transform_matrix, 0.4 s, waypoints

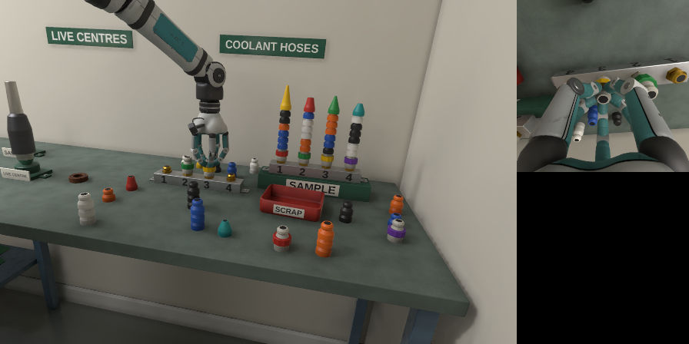R 687 335 945, 0 -1 -100, 4 100 -1, 17, tips 0 -16 146, 16 -5 146, 10 14 146, -10 13 146, -15 -5 145. Base. Camera 508 -546 1231, 34 88 -33, 94 -34 6
matrix: -0.999 0.039 -0.001 0.687 0.039 0.999 -0.006 0.335 0.001 -0.006 -1.000 0.945; gripper: 0.017; thumb: 0.000 -0.016 0.146; index: 0.016 -0.005 0.146; middle: 0.010 0.014 0.146; ring: -0.010 0.013 0.146; little: -0.015 -0.005 0.145
base: 0.000 0.000 0.000

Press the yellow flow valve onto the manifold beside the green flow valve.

matrix: -0.999 0.040 0.001 0.686 0.040 0.999 0.002 0.335 0.000 0.002 -1.000 0.946; gripper: 0.000; thumb: 0.000 -0.025 0.143; index: 0.022 -0.007 0.144; middle: 0.013 0.018 0.144; ring: -0.012 0.016 0.144; little: -0.024 -0.008 0.144
